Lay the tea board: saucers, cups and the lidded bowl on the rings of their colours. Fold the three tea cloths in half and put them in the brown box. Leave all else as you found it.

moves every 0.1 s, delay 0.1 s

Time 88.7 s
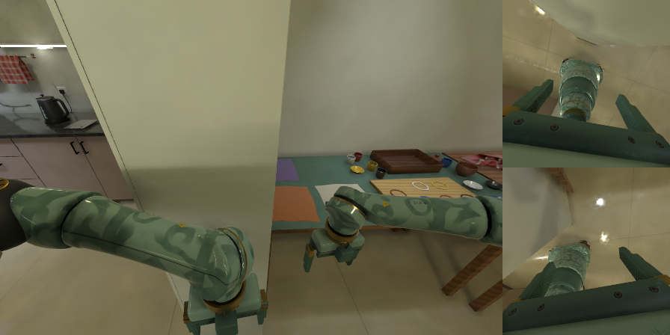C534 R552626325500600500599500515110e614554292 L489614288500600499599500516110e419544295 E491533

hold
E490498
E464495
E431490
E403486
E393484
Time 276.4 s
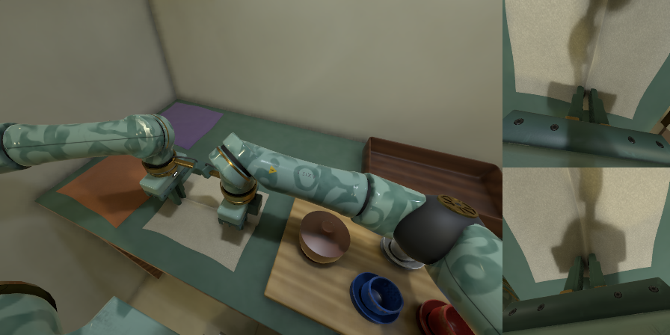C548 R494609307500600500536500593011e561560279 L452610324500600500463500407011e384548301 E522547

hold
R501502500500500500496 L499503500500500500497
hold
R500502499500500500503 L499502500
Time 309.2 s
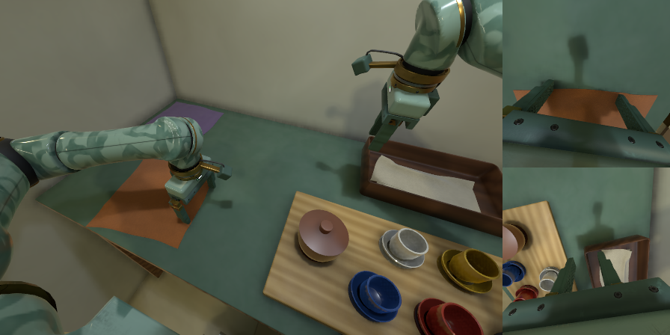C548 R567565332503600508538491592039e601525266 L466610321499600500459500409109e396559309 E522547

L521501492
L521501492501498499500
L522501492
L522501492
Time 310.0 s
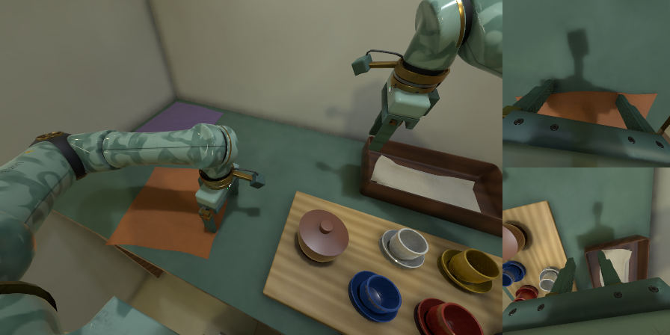C548 R567565332503600508538491592039e601525266 L483610315499600500460499408109e412562318 E522547

L519501493
L516501494
L512501496
hold
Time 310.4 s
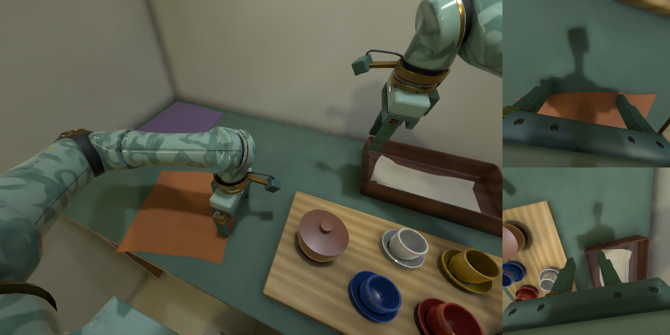C548 R567565332503600508538491592039e601525266 L491610313499600500461499408109e420563320 E522547

hold
L501501499
hold
L501499499
L501492499
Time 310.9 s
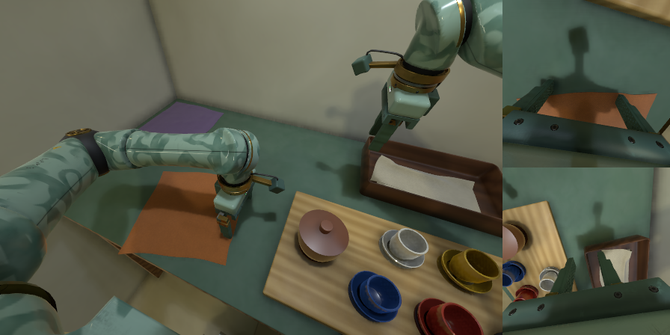C548 R567565332503600508538491592039e601525266 L492610312499600500461500408109e421563321 E522547

L500483499
L495476500500499499500
R498499499 L487474501500498500489
R491500497500499500500 L473477503500495500500
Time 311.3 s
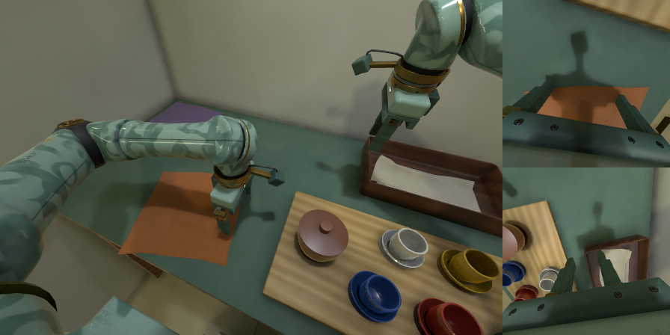C548 R567565332503600508538491592039e600525266 L491603312500600500462500408104e420558322 E522547

R482502495499498500504 L460482504500493500490
R471503493499497500500 L452486505500493500500
R463504491499497501503 L451487505500493500490
R457505489498496501500 L451487505500493500500
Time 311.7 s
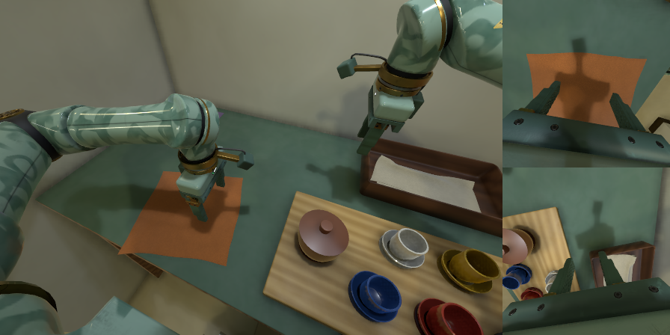C548 R558566330503600507535492593045e599526268 L474596314501600501470501404077e405551317 E522547

R453505488498495501500 L451487505500492500491
R450505488498495501500 L453488504500493501500
R450506488498495501505 L457489504500494501494
R450506488498495501500 L462490504500494501500
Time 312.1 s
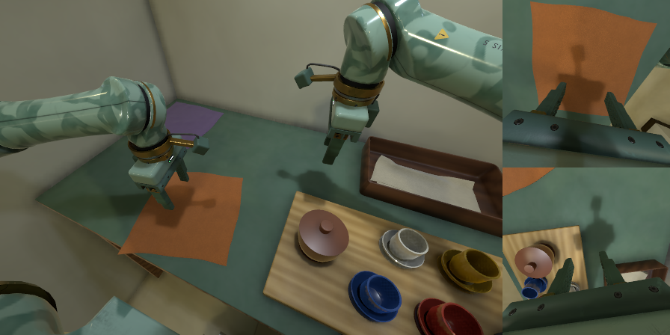C548 R539569326502600505529495595051e591527273 L455590316501600501480501402062e386544304 E522547

R450506487498495501503 L467491503500495500495
R450506487498495501500 L472492502500496500500
R451506488498496501500 L476493502500496500500
R452509488498496501500 L482495502
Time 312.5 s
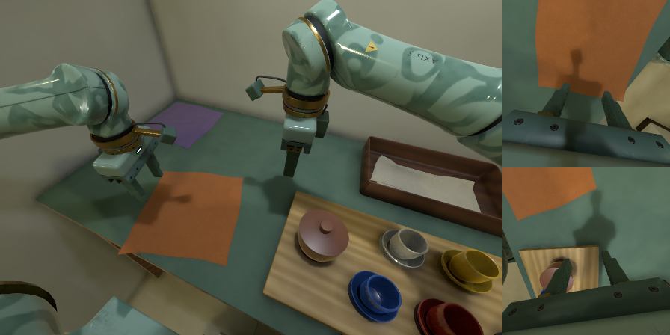C548 R518572321501600502523498597053e578529278 L442587318501600501487501401057e376538291 E522547

R453512488499495501500 L487496501500498501500
R456515489499495500500 L493498500
R460515490500496500500 L497499500500499500497
R465515491500497501500
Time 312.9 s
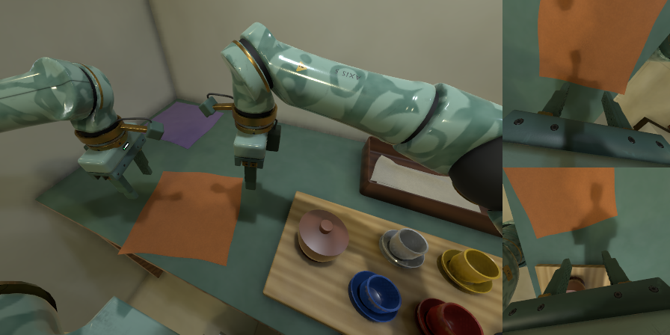C548 R499577316501600500516500599053e564532282 L437586318500600501490501401057e373536286 E522547

R469514492500497501500 L500499500500500500500
R474512494
R479509495501498500500
R484507496
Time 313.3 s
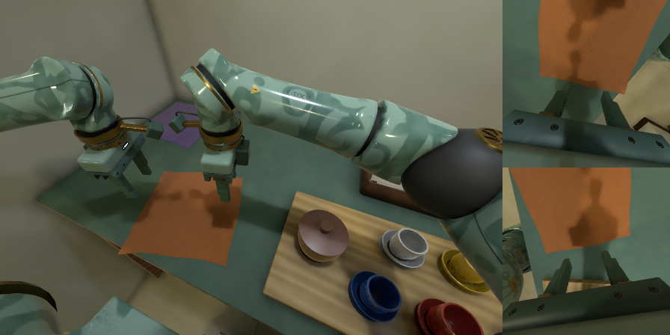C548 R487583314500600499513501599053e553535282 L437586318501600501490501400054e373536286 E522547

R488505496
R493503498500499501500e494506500
Re498505500
hold
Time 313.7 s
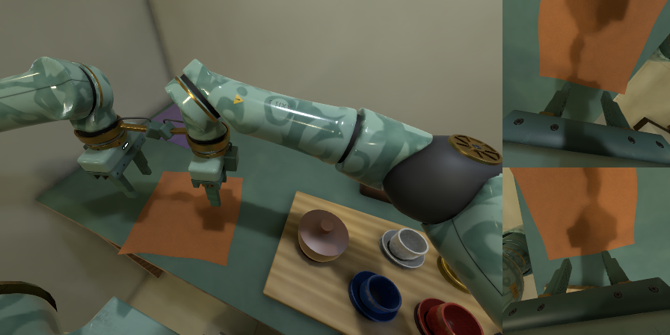C548 R483585313500600500511500599053e548537282 L437586318501600501490501400054e373536286 E522547

R500499499
L500500499
hold
hold
L500500499
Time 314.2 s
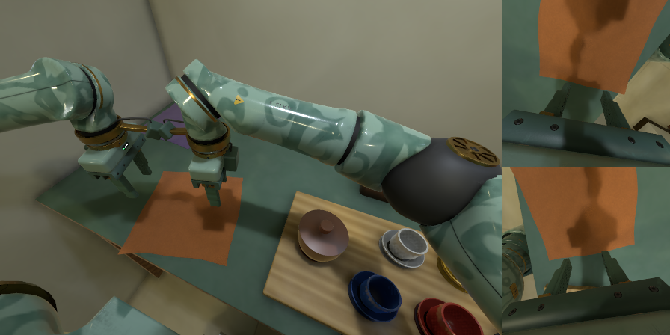C548 R483585313500600500511500599053e548538282 L437586318501600501490501400054e373536286 E522547

hold
R500500500
L500500500
hold
R500503499 L500503500
R499509499 L500509499
R500515500 L500516499
